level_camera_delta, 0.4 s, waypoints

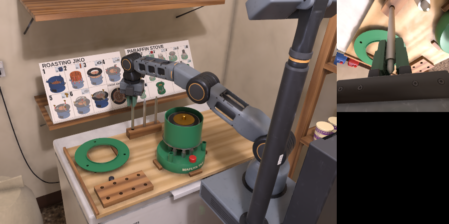R -122 714 1256, -1 100 0, 99 1 -17, 12. Base. Camera 925, 3 52 86, 100 -5 0

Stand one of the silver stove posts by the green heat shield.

R520464494499529499488 B500500500
